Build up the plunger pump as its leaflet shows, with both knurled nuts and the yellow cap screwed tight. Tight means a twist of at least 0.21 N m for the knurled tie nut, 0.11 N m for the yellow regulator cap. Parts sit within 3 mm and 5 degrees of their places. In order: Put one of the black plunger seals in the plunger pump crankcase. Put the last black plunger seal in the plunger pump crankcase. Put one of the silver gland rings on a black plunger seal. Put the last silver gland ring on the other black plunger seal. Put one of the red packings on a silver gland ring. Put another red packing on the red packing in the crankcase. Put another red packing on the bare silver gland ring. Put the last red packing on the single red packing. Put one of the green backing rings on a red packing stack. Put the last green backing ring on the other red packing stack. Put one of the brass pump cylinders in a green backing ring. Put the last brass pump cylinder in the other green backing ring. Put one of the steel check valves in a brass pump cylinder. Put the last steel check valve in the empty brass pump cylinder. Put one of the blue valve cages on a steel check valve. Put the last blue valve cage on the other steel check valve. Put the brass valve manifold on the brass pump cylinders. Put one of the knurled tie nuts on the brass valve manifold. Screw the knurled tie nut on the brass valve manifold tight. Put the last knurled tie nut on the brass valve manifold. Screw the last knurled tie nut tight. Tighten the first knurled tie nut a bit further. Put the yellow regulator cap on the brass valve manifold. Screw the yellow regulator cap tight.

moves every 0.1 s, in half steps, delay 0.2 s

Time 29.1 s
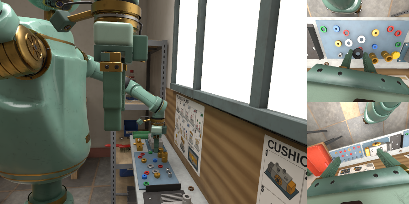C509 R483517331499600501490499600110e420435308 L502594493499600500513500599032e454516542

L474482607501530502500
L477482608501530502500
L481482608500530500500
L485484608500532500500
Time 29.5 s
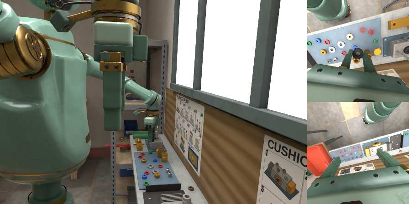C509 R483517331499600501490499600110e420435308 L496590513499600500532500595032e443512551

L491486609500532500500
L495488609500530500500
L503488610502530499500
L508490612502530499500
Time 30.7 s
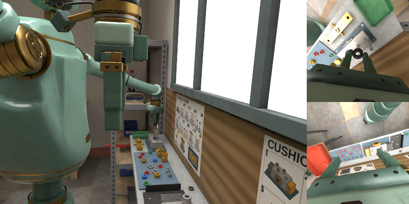C509 R483517331499600501490499600110e420435308 L502589576498600500573501568032e438508554

hold
hold
hold
L500500500
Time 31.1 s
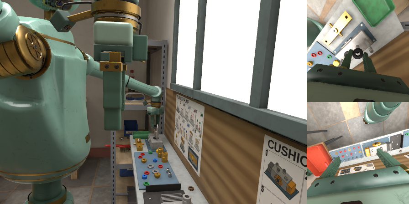C509 R483516331499600501490499600110e420435308 L502590576498600501573501568032e439509554

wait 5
L501498497
hold
hold
hold
L497504499
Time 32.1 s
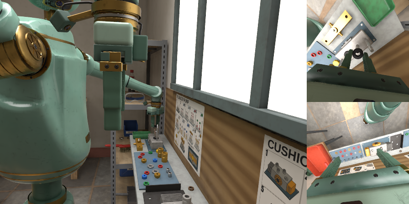C509 R483516331499600501490499600110e420435308 L502590576498600501573501568032e439509554

L498510496
L498514496
L499516498
L500522500
L498532501
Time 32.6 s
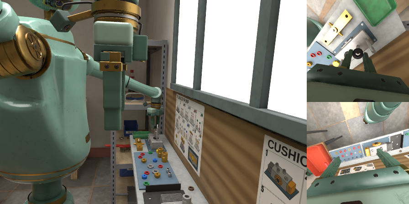C509 R483516331499600501490499600110e420435308 L502592575498600501573501568032e439510554

L498546501
L498556501498500501497
L498554501
L496540502
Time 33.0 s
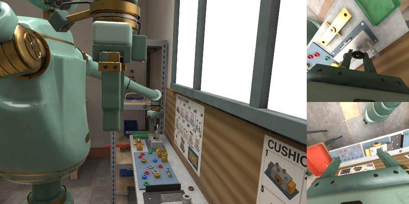C509 R483517330499600501490499600110e420435308 L502597575499600501573500568032e441512552

L498522501
hold
hold
hold
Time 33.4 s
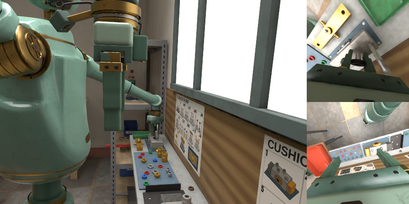C509 R483517330499600501490499600110e420435308 L502604575498600500573501568031e443517549

L498508501501500502514
hold
hold
hold
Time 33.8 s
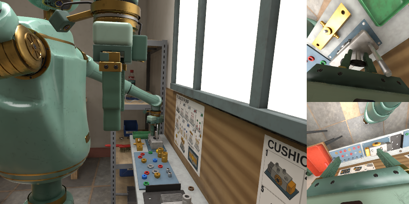C509 R483517331499600501490499600110e420435308 L501605575498600501573501568045e444517549

hold
hold
hold
L498480501
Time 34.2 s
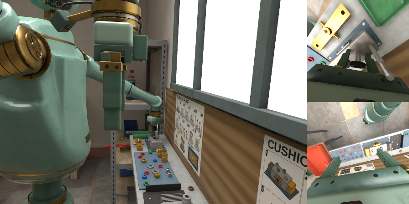C509 R483516331499600501490499600110e420435308 L501605575498600501573501568045e444517549

L498462501
L498448501
L500444500
L498450501
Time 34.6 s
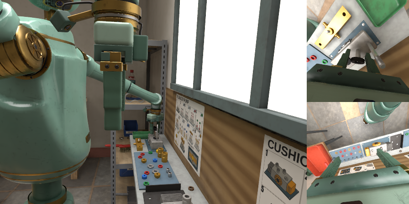C509 R483516331499600501490499600110e420435308 L501600575498600501573501568045e442515551

L498460501
L497478499
L499492498
hold
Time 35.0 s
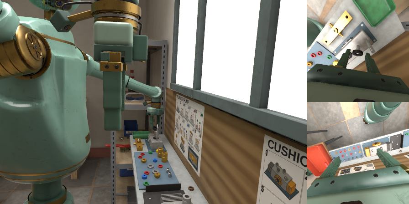C509 R483516331499600501490499600110e420435308 L501590575498600501573501568045e438509554

hold
hold
L500500500500500500472
hold
hold
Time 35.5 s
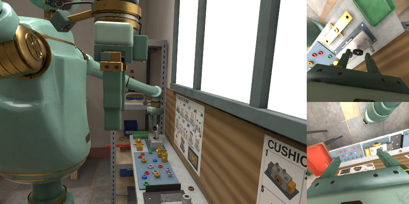C509 R483516331499600501490499600110e420435308 L501590575498600501573501568045e438509554

hold
L500504500
L500514500
L499524498
L499534498
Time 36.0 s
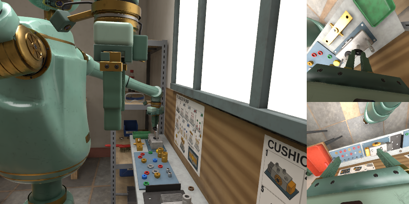C509 R483516331499600501490499600110e420435308 L501590576498600501573501568017e438509554

L499544498
L499556498
L506506506498500501500
L506506506
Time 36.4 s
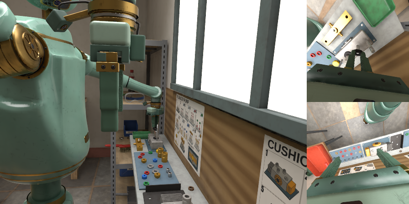C509 R483517330499600501490499600110e420434308 L501590576499600502573500569017e439510553

hold
hold
hold
L503506501501500497500
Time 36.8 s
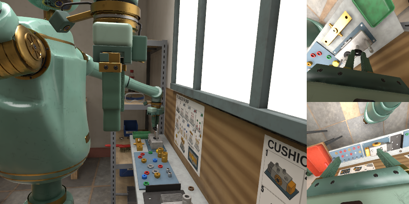C509 R483517331499600501490499600110e420435308 L502590576497600501573501568019e439510553

hold
L501504502
L500502500
L500500500
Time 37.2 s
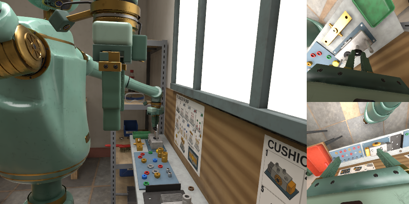C509 R483516331499600501490499600110e420435308 L502590576498600501573501568018e439510554

L500500500500500500526
L500498496499500498500
L500496496
L499496498
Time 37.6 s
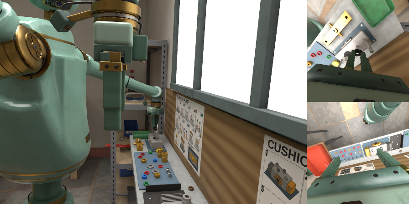C509 R483516331499600501490499600110e420435308 L502590576498600501573501568019e439510554

hold
hold
hold
hold
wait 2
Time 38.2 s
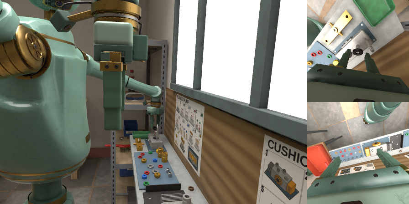C509 R483516331499600501490499600110e420435308 L502590576499600501573500568043e438509554

L498500501
hold
L498500501
hold
hold
L498500501500500500474
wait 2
L499498498
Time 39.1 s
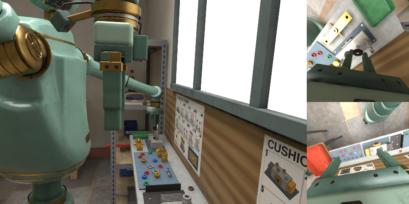C509 R483516331499600501490499600110e420435308 L501590576499600501573500568018e437509554

hold
L500508500
L500520500
L499526498
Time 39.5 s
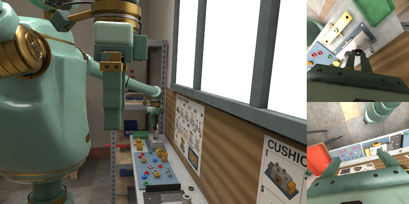C509 R483516331499600501490499600110e420435308 L501590576499600501573500569017e437509554

L501536497
L503546496
L505504504500500500500
L506506506 B500500500
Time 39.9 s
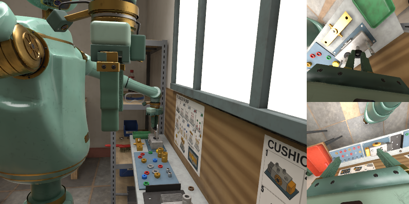C509 R483517330499600501490499600110e420434308 L500591576499600502573499569018e438510554

hold
L498502496500500500500
L496494497500500500500
L500498500500500500526
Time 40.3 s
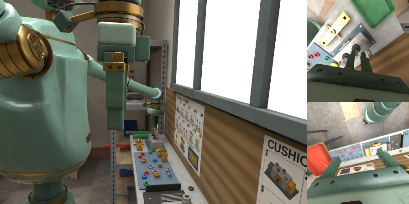C509 R484516331499600500490499600110e420435309 L501592577498600502573500569017e438511554

L504494498
L501484490497500499500
L499482489
hold
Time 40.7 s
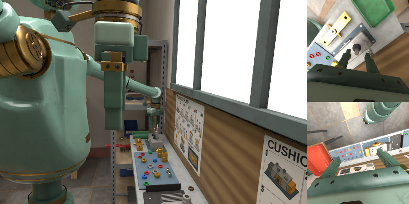C509 R484516331499600501490499600110e420435308 L501591577498600502573500569043e438511554

hold
hold
L500500500
hold
